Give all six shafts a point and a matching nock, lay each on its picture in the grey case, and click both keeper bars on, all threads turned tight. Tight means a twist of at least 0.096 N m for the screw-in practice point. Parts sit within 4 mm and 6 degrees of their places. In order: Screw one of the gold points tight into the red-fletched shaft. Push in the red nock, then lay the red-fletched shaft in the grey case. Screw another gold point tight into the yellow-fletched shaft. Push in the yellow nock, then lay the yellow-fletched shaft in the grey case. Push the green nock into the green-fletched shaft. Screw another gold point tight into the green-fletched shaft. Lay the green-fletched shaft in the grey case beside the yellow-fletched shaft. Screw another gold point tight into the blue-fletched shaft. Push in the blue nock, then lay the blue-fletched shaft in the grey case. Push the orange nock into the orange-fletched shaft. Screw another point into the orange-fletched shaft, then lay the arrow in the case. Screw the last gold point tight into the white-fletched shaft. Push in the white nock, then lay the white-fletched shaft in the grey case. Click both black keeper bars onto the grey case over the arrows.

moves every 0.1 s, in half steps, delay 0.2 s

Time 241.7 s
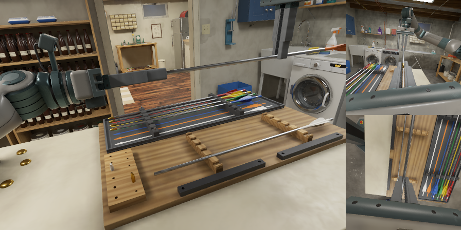C525 R571523386500600500466500594008e649480362 L495521359594500534534486407007e404543258

L499498496572500526500
L500498498536500513500
hold
L499498498506500501500
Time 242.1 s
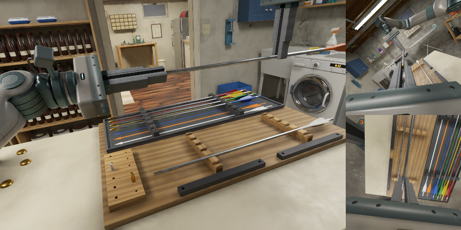C525 R571523386500600500466500594008e649480362 L495522359594500535529554421007e409552259

L499498496
hold
hold
L501498496500500500513
hold
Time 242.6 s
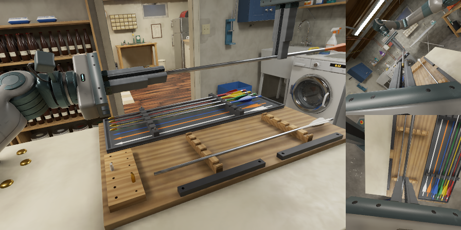C525 R571523386500600500466500594008e649480362 L495522359594500534528559424007e409553259

hold
hold
R500498498 L495498495
R504498499 L489498493
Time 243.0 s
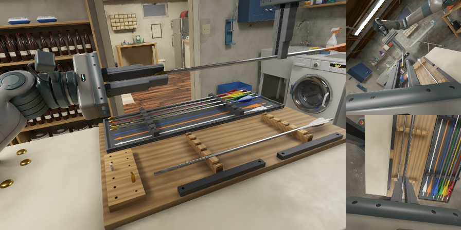C525 R571523386500600500466500594008e649480362 L495522359594500534528559424020e409553259

R507500504 L478500488496500501503e490490491
R505502512 L468504486489500503500e480478483
R492510525 L462514480471496507500
R470522540 L458526477447492514500
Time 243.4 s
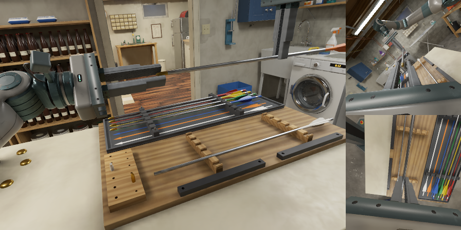C525 R572524387500600500466500594008e649480362 L493522358594501534527559424023e409553259

R443534554 L461540476425488519500
R422546565e423496539 L463550476409482525500
R408556572 L467558475401474527503
R404562573 L467560475398466531500
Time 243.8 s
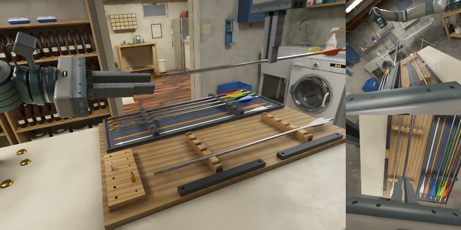C525 R567528394500600499466501594008e645481364 L487527355592519535527535410023e402542254

R402568573 L469564474399458533500
R402572571 L469566474403450534500
R405576569 L469566476409442535500
R407580568e391528533 L471568476414436539500
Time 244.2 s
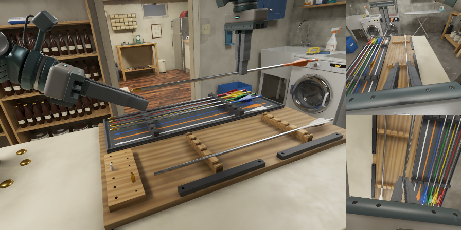C525 R551538407501600498466502594008e630481371 L482537351579553531543487411026e396520253

R410584566 L471568476420430540500
R412586565 L473570477425424544500
R419586561 L473572477433418545500e553392560
R430584551 L475572477441414549500
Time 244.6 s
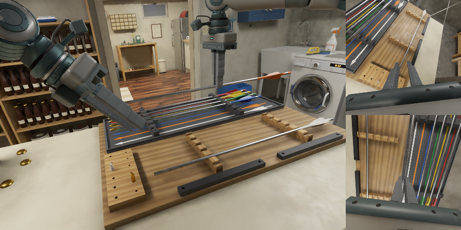C525 R536552418501600498466502594008e612486377 L477549348555581522575463446026e398500257

R447582539 L477570478449414549500
R463576524 L481566479457416549500
R480568514 L484558482468426546500
R489560503501498502500 L487544485476442537500
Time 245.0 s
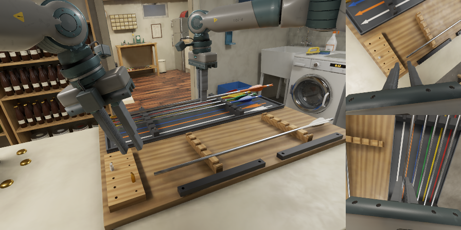C525 R525566427501600499466501594008e597493380 L473562344523597510597477500026e408483268

R496550499 L492528490488462526500
R499540498 L496514493493480513500
R499532496 L497504495499492506500
R499524496
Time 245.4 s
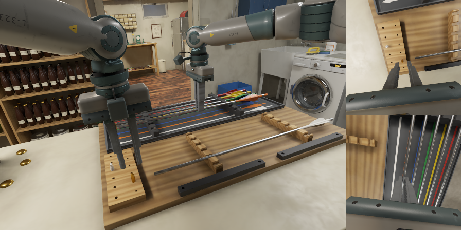C525 R523577428500600499465501594008e593500381 L472569343502600500595498533026e419476278

R499516496
R500510498 L500498498500500500500
R500506498
R500504498500500502500
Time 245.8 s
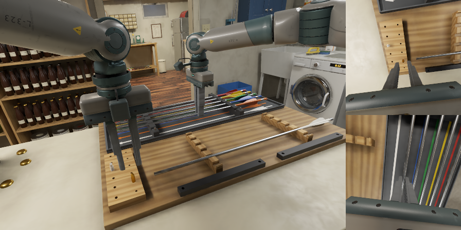C525 R523581428500600500465500594008e593502381 L471569342500600500594500534026e420475279

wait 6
R500498498500500500500
hold
hold
hold
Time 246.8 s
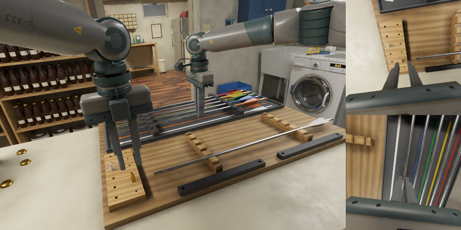C525 R523581428500600500466500594008e593502381 L471569342501600500594500534026e420475279

hold
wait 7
R500498498500500500510
hold
hold
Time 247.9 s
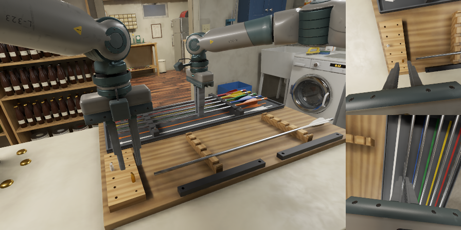C525 R523581428500600499466501594008e593502381 L471569343501600500594500534026e420475279

R499492496
R499484494
R502464492
R505444487500500502505
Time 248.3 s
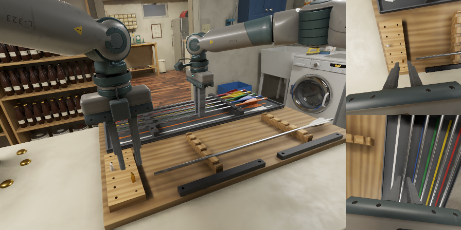C525 R523581428500600499466501594018e593502381 L471569343500600500594500534026e420475279

R518430467
R535430443500500500500
R556444413
R573460388
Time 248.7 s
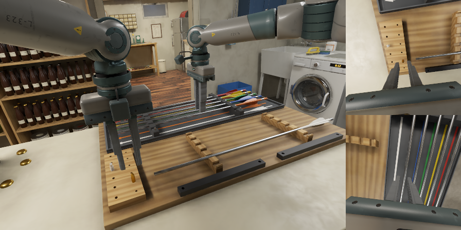C525 R524574427499600499466500594023e596499381 L471569343501600500594500534026e420475279

R583478372e616482481
R587490365
R587502363 L499500498
R587510363
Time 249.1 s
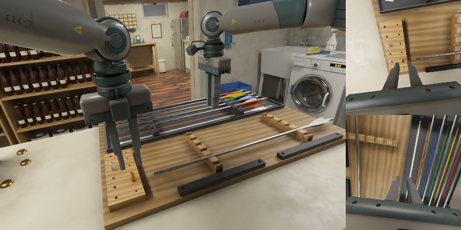C525 R534567411500600500466499594023e614494378 L471569343501600500594500534026e420475279

R584518368
R580522375e584514469
R565522396e568512474
R548518421e546508480
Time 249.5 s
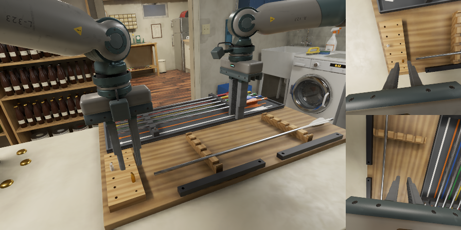C525 R548568389500600501466499594023e632494373 L471569343501600500594500534026e420475279

R528510451
R512506474
hold
R501500494
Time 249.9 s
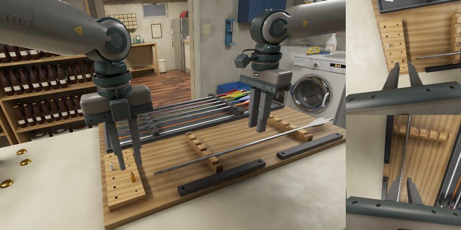C525 R558571375500600500466500594023e642496369 L471569342500600500594500534026e420475279

hold
hold
R501506496 L500508498
R501518496502500500500 L499520498
R501536496 L499536498
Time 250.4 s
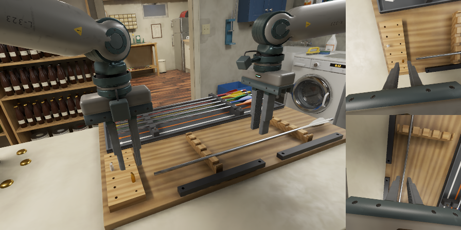C525 R558572374500600499466501594023e643496369 L471570343500600500594500534026e420475279

R500548498 L499548496
R500550498 L499550496
R500544498 L499542496
R501530496 L499530496
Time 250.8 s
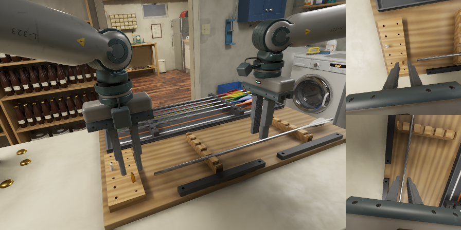C525 R559576374500600500466500594023e643498369 L471575343500600500594500534026e420478281

R501518496 L501518496
hold
R499502498500500498477 L500502498500500500474
R499498498
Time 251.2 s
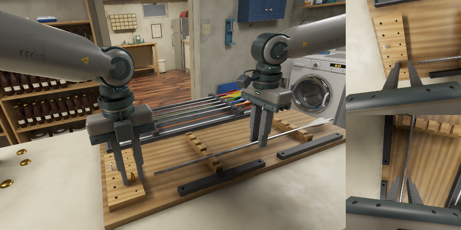C525 R559583374500600500466500594023e643501370 L471581342500600500594500534026e420482282

hold
hold
L499496496
R501492496 L499492496
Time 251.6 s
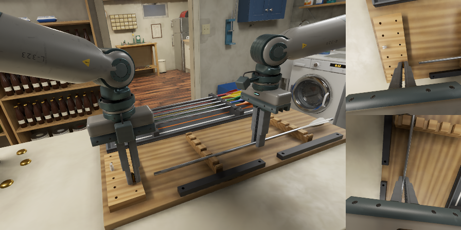C525 R559583374500600500466500594008e642501370 L471581343500600500594500534007e420482282

R501484496 L499482496
R501468496 L500464498500494498500
R499452498 L502448499501484494500
R502434500 L504436501502460484500
R507420504e508464492 L508432502500436473500
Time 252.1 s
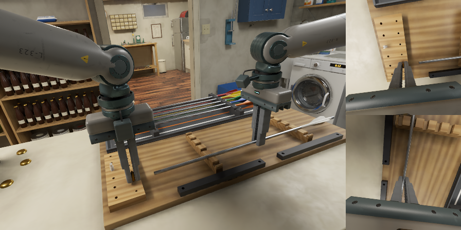C525 R559581374501600500466500594008e642501370 L471579342501600500594500535007e420481281

R512410509 L509436506497408460500e461492449
R516406512500500500500 L512440509493388451500
R519406515 L514442512487378443500
R522408518 L514442512478376439500
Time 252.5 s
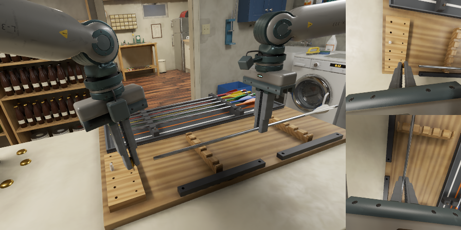C525 R560570375500600500466500594008e644496368 L472569343513599502577489562007e415478275

R522410518 L514440512469378435500
R524410520 L514440512461382433500
R522410520 L512440511452386428500
R524408520e504468491 L512438511444392427500
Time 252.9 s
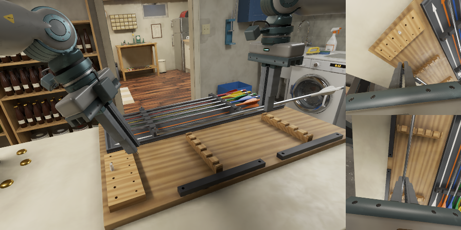C525 R563554378500600500466500594008e647491366 L475559345541591511512482598007e407479265

R522408518e500466492 L510436511435400422500
R522410518e500466492 L510436511429406421500
R522414518 L508436510422414417500
R521420515 L508434510418422416500
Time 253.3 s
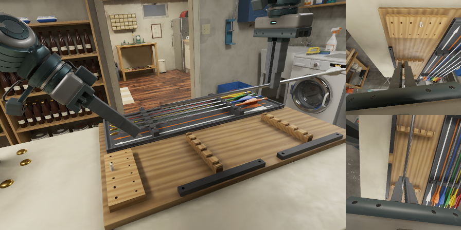C525 R567540382500600500466500594008e649487364 L477549348565573521451520585007e401483256

R516434512 L508434510412432413500e484536482
R511452507 L506434508408442412500e494514492
R507472504 L504436507409454416500e505484503
L502440507412464421500e511476513
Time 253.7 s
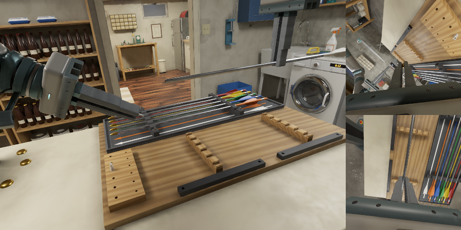C525 R571527385500600500466500594008e649482362 L478539350583548527445576534007e397489251

L506442508415472426500e524456529
L508446510419478429500e540434545
L514450512427484435500e561412562
L520458517443488447500e566420568
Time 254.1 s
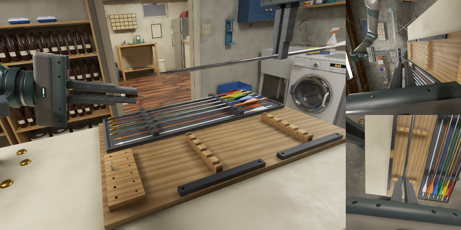C525 R571523386500600500466500594008e649481362 L479529351593522530485596478007e399485252

L530468520460490463500e559442562
L531482518479494478500e539472543
L526492511e520492526
L516496504e509502515
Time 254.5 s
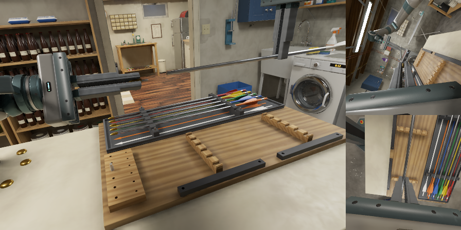C525 R572523386500600500466500594008e649481362 L483523354594503533517582445007e408472262

R497496495 Le502504507
L503498497
hold
hold
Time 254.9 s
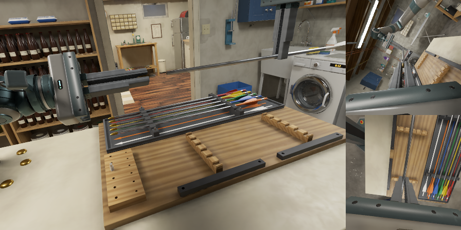C525 R571523386500600500466500594008e649481362 L486522355594500534521579442007e411470265

hold
hold
hold
L499496496
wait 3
L503498497
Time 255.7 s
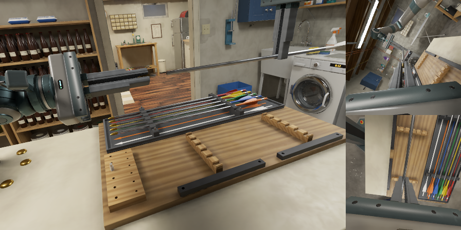C525 R571523386500600500466500594008e649481362 L486522355594500534521579442007e411471264

L509498498
L518498500
L526498504
L528498505
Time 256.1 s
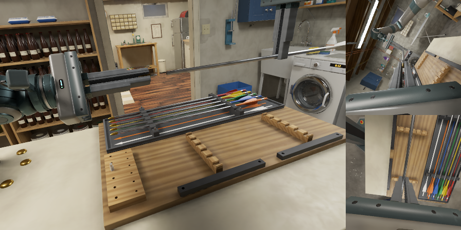C525 R571523386500600500466500594008e649481362 L487521355594500534521579442007e411471265

L527498507
L525498506
L523498506
L520498503
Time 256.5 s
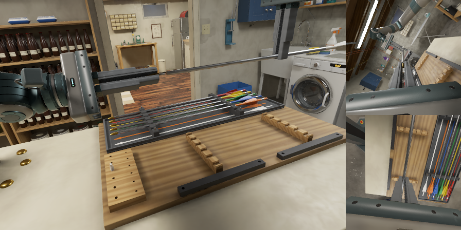C525 R571523386500600500466500594008e649481362 L492522357594500534521579442007e412471266

L514498501507500504500
L510498500547500518500
L504498499593500533500e465554483
L503498497625500545500e451580474
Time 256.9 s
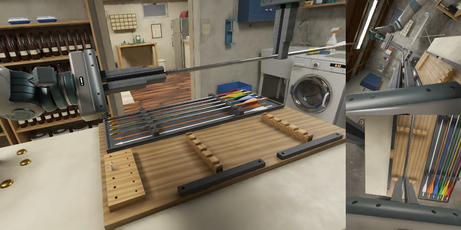C525 R572523386500600500466500594008e649481362 L495522358594500534520580444007e413471268

L501498496640500551500e446596468
L499498496646500552500
L501498496647500555500
L502498499649500555500
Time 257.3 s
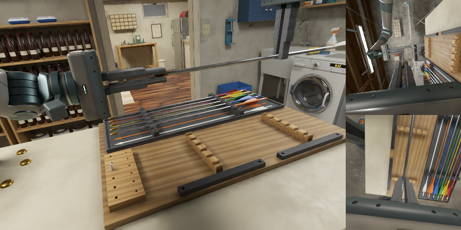C525 R572523386500600500466500594008e649481362 L495522358594500534497600509007e406481264

L502498499649500555500
L502498499647500555500
L501498496648500553500e486570488
L501498496648500553500
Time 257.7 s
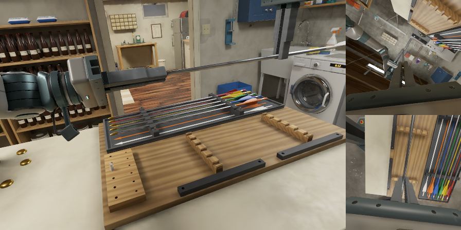C525 R572523386500600500466500594008e649481362 L495521358594500534471554579007e400495260

L503498497647500555500
L503498497647500555500
L503498497647500555500
L503498497648500553500
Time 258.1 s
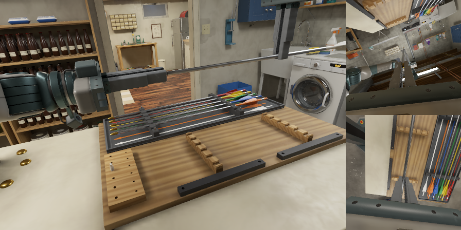C525 R572523386500600500466500594008e649481362 L495521358594500535467468589007e398506258

L500498498648500553500
L500500498648500553500e509572504
L502500499648500553500
L503498497647500555500
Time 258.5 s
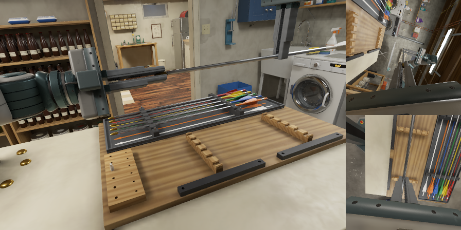C525 R572523386500600500466500594008e649481362 L495521358594500535488406532007e398518256

L503498497647500555500
L503498497647500555500
L503500497648502553500
L502500499648502553500
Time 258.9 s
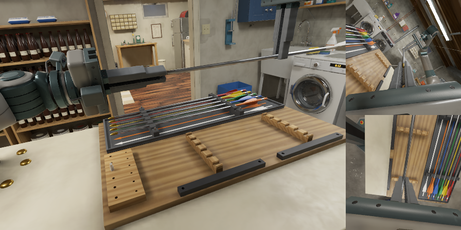C525 R572523386500600500466500594008e649482362 L495521358594500535519415451007e399530256

L502500499638500550500e530570512
L502500499600500537500
hold
hold
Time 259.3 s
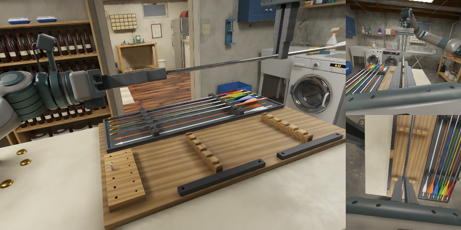C525 R572523386500600500466500594008e649481362 L495521358594500535534485407007e403542257

hold
hold
hold
L503498497453500482511
L503498495405500466500
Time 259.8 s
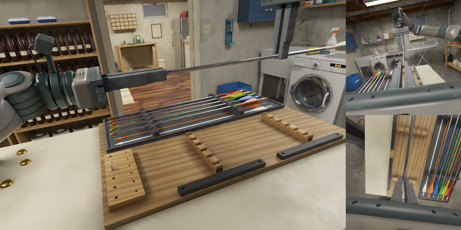C525 R572523386500600500466500594008e649481362 L495521358594500535535502406007e405545258

L501498496369500454500e476436496
L499498496358500449500
L499498496355500446500
L497500497353500445500e482426500
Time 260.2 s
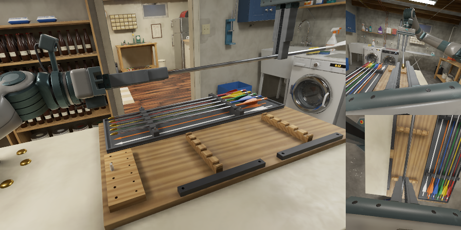C525 R571523386500600500466500594008e649481362 L495521358594500534532460414018e403540257

L497500497352500447500
L497498497354500448500
L499498498354500448500
L499498496354500448500
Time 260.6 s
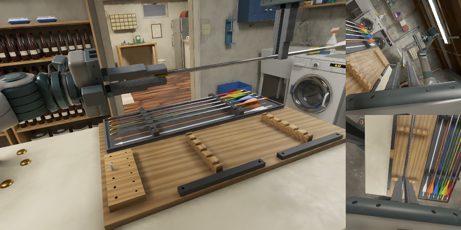C525 R571523386500600500466500594008e649481362 L495522358594500534508403476018e399528257

L499498496352500447500
L499498496352500447500
Re495500503 L499498498354500448500e503422511
L499498498354500448500
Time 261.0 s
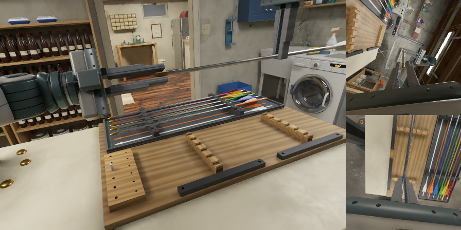C525 R571523386500600500466500594008e649481362 L495521358594500534479420556018e398516257

L499498498354500448500
L499498496354500448500
L499498496354500448500
L499498496354500448500
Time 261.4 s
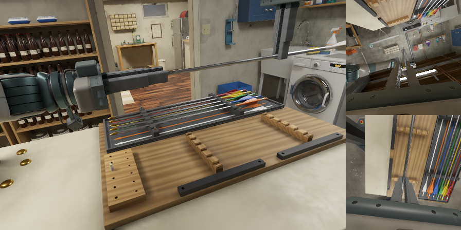C525 R571523386500600500466500594008e649481362 L495521358594500534466497594018e398504258

L499498498354500448500e525426523
L499498498355500446500
L499498498355500446500
L499498498357500446500
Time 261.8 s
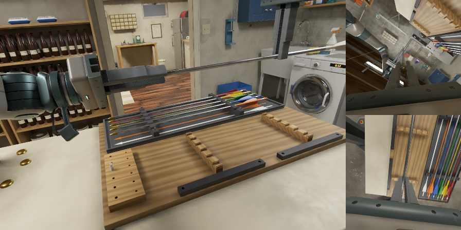C525 R571523386500600500466500594008e649481362 L495522358594500535478576561018e401492260

L499498498366500451500e535438527
L499498496379500456500
L501498496413500468500e538446528
L499498496490500498500
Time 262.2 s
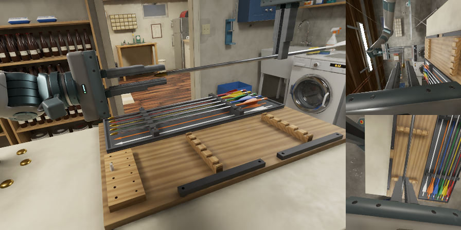C525 R571523386500600500466500594008e649481362 L495522358594500535506599484018e406482264

L500498498568500525482e496514501
L499498498619500544500
L497498495640502551500
L499498496645500554500
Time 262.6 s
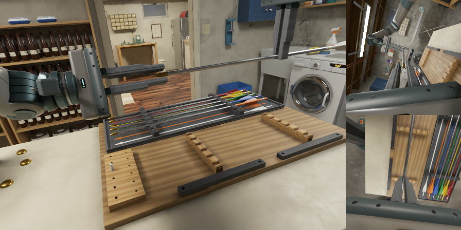C525 R572524386500600500466500594008e649481362 L495522358594500535513593465008e409476265

L499498496647500555500e471566483
L501498496648500553500
L500498498647500555500
L499498498647500555500
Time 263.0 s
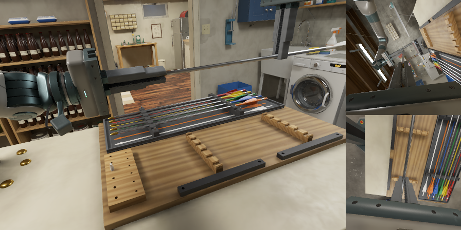C525 R571523386500600500466500594008e649481362 L495522358594500535484589543008e403486262

L499498498647500555500e484566488
L499498498646500552500
L499498496646500552500
L501498496645500554500
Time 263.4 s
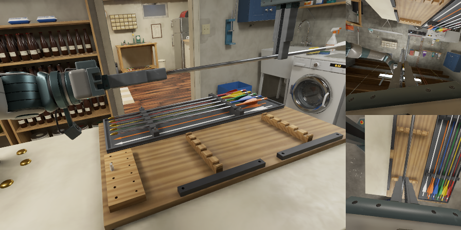C525 R571523386500600500466500594008e649481362 L495522358594500535466519592008e399498259

L501498496647500555500
L499498496647500555500
L499498498648500553500e502572499
L499498498648500553500
